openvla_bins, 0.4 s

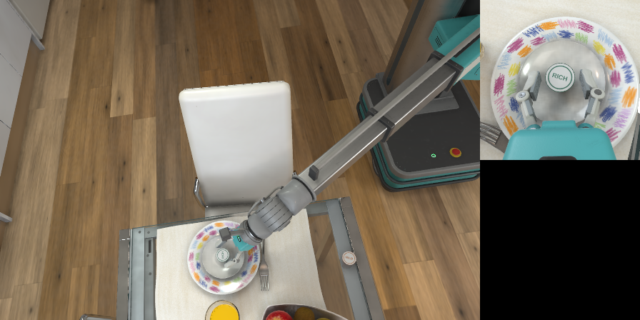R -45 255 971, -66 62 41, -43 -77 47, 48. Camera 1006, -9 -47 -88

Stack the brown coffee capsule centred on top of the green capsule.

131 125 125 126 123 131 181
